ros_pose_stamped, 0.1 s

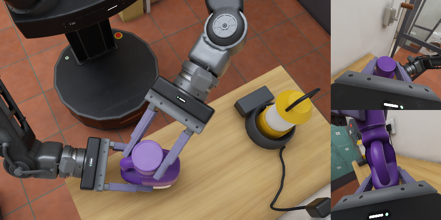R 700 -87 68, 52 81 -25, 84 -54 0, 73. L 706 -92 215, 39 -81 -44, -90 -43 -1, 57. Camera 793 -115 687, -30 20 -93, 49 87 3
right_pose: {position: {x: 0.7005, y: -0.0873, z: 0.0684}, orientation: {x: -0.695, y: -0.379, z: -0.536, w: 0.294}}
right_gripper: {position: 0.0733}
left_pose: {position: {x: 0.7060, y: -0.0919, z: 0.2150}, orientation: {x: 0.715, y: -0.455, z: 0.449, w: 0.282}}
left_gripper: {position: 0.0567}

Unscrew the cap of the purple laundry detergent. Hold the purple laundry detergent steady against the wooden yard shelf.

right_pose: {position: {x: 0.7004, y: -0.0865, z: 0.0668}, orientation: {x: -0.697, y: -0.380, z: -0.534, w: 0.292}}
right_gripper: {position: 0.0633}
left_pose: {position: {x: 0.7067, y: -0.0932, z: 0.2151}, orientation: {x: 0.754, y: -0.384, z: 0.477, w: 0.239}}
left_gripper: {position: 0.0472}
